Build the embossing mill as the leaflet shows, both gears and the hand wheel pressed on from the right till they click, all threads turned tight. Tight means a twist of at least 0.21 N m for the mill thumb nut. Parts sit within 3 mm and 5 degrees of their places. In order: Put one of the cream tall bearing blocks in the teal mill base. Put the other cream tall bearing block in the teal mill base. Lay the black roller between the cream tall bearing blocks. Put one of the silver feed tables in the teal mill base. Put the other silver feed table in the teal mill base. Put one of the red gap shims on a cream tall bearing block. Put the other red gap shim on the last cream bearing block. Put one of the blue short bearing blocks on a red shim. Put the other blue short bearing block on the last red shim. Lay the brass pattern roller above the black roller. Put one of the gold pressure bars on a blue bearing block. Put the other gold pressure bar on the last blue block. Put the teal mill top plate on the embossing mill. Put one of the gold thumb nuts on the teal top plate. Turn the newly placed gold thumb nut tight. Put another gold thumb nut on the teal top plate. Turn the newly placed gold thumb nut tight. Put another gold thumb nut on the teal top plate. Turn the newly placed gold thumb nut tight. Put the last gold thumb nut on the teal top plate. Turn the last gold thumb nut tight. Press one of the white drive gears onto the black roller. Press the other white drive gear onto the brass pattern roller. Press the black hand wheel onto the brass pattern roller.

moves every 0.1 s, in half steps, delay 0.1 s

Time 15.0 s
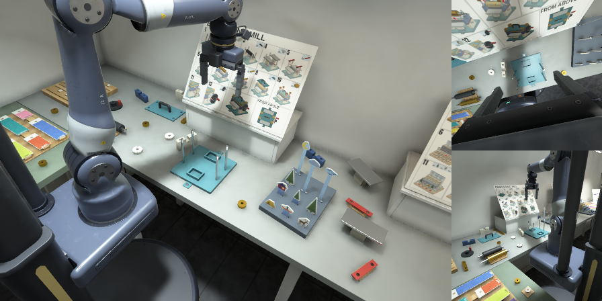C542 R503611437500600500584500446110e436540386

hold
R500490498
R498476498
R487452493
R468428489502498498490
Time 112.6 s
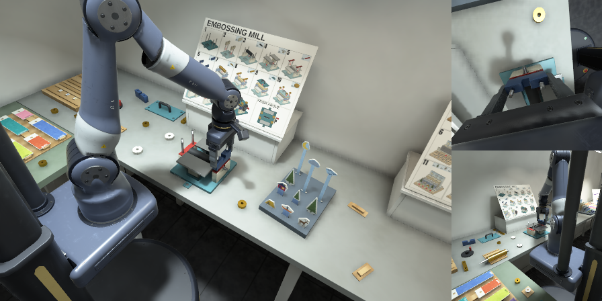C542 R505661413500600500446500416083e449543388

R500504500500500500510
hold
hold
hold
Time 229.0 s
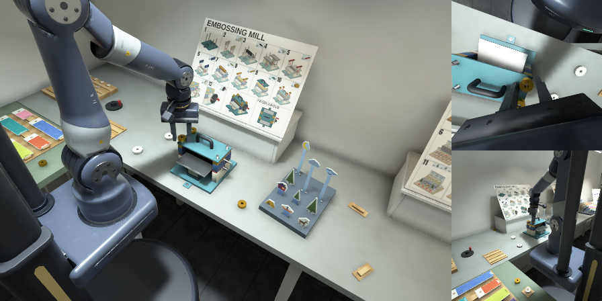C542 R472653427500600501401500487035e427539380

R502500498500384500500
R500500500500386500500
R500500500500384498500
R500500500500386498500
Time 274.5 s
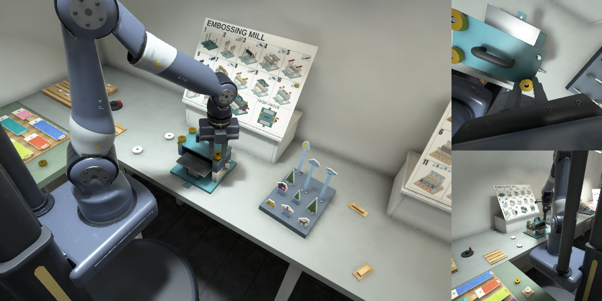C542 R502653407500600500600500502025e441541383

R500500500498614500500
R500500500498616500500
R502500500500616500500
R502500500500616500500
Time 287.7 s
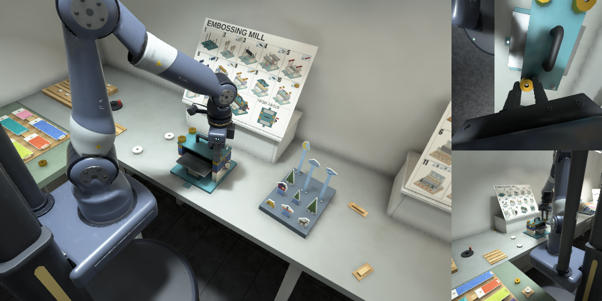C542 R502654407500600499511501599025e441541383

R500500500500504500500
R500500500500526500500
R500500500500552500500
R500500500500580500500
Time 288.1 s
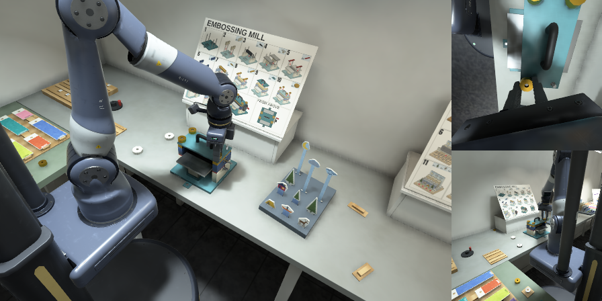C542 R502654407500600499525501597025e441541383

R500500500500600500500
R500500500500608500500
R500500500500610500500
R500500500500610500500
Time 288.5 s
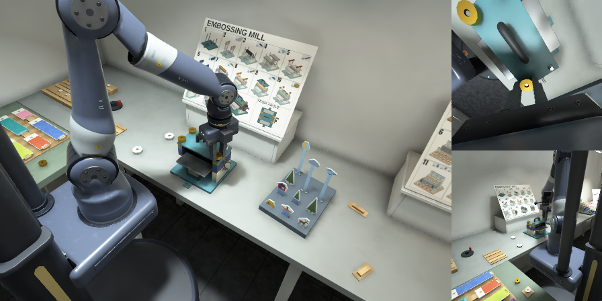C542 R502654407500600500584501554025e442541383

R500500500498610500500
R500500500498610500500
R500500500500612500500
R500500500500610500500
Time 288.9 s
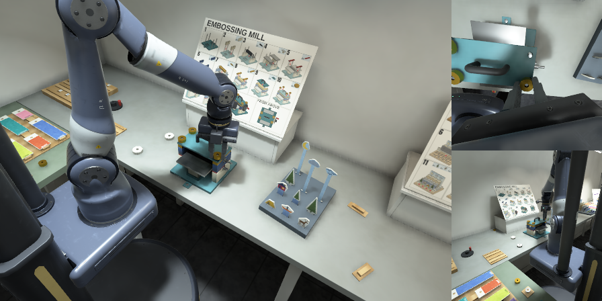C542 R502654407500600499596500473025e442541383

R500500500500608500500
R502500500500612500500
R502500500500610500500
R502500500498610500500
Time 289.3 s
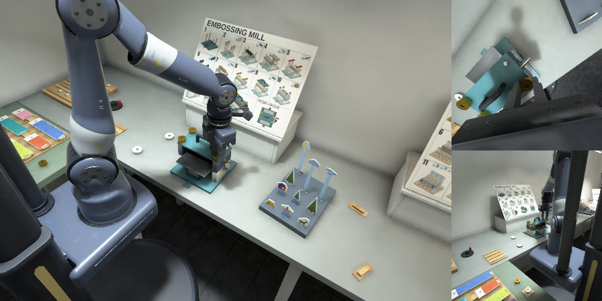C542 R502654407499600500544500410025e442541383

R502500500498610500500
R502500500500610500500
R502500500500610500500
R502500500498610500500
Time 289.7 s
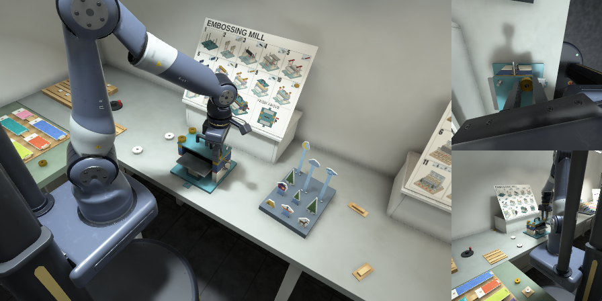C542 R502654407499600500463500407025e442541383

R502500500498612500500
R502500498498612500500
R500500498498610500500
R500500498498608500500
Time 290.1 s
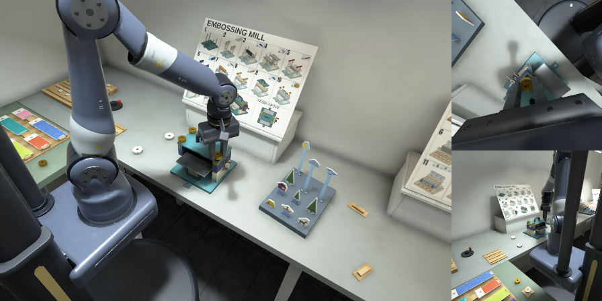C542 R502654407500600500406500466025e442541383

R500500498498610500500
R500500498498610500500
R500500498498608500500
R500500498498592500500
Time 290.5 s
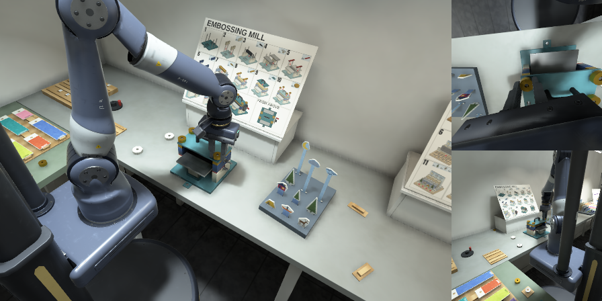C542 R502654407500600500411500546025e441541383

R500500500498568500500
R500500500498536500500
R500500500500512500500
hold
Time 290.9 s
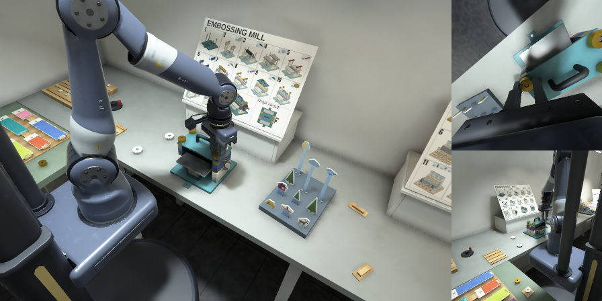C542 R502654407500600500438500578025e442541383

hold
R500500500500498500510
hold
R500500500500496500500
R500500498500490500500
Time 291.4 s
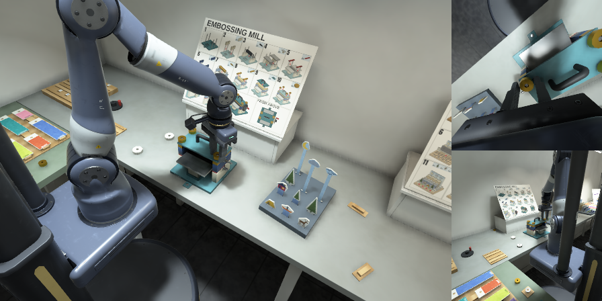C542 R502654407500600500438500578035e442541383

R500500498500470500500
R500498500500446500500
R500498500500420500500
R498500500500400500500
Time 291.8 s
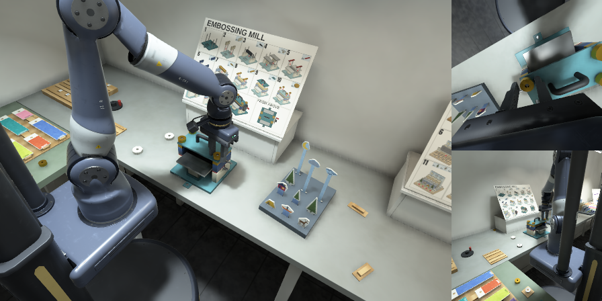C542 R502654407500600500421500562035e442541383

R498500500500392500500
R500500500500392500500
R500500500500390500500
R500500500500392500500
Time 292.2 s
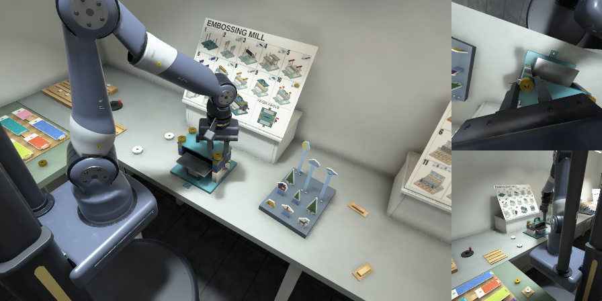C542 R502654407500600499401500488035e441541383

R500498498500392502500
R500498498500390502500
R500500500502390500500
R500500500502390500500
